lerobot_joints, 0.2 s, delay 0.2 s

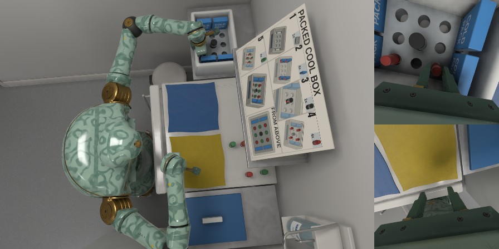R joints 141 31 -86 122 -92 113 -124, 377 -89 152, 0 0 -100, 0 -100 0, 50. L joints 139 79 -107 99 -122 108 -12, 541 474 79, 26 1 -97, 4 -100 0, 28. Torso joints 152. Base. Camera 423 -138 1277, 1 21 -98, 100 -5 0
{"right_j1.pos": 141.2, "right_j2.pos": 30.9, "right_j3.pos": -85.6, "right_j4.pos": 122.4, "right_j5.pos": -91.7, "right_j6.pos": 112.8, "right_j7.pos": -123.7, "right_grip.pos": 45, "left_j1.pos": 139.4, "left_j2.pos": 78.6, "left_j3.pos": -106.9, "left_j4.pos": 99.0, "left_j5.pos": -122.0, "left_j6.pos": 107.5, "left_j7.pos": -12.3, "left_grip.pos": 25, "t1.pos": 151.7, "forward.pos": 0.0, "left.pos": 0.0, "turn_left.pos": 0.0}

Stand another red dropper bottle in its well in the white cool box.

{"right_j1.pos": 141.2, "right_j2.pos": 31.0, "right_j3.pos": -85.7, "right_j4.pos": 122.4, "right_j5.pos": -91.7, "right_j6.pos": 112.8, "right_j7.pos": -123.7, "right_grip.pos": 45, "left_j1.pos": 146.2, "left_j2.pos": 73.9, "left_j3.pos": -104.5, "left_j4.pos": 92.9, "left_j5.pos": -125.0, "left_j6.pos": 120.3, "left_j7.pos": -20.5, "left_grip.pos": 25, "t1.pos": 151.8, "forward.pos": 0.1, "left.pos": 0.1, "turn_left.pos": 0.0}
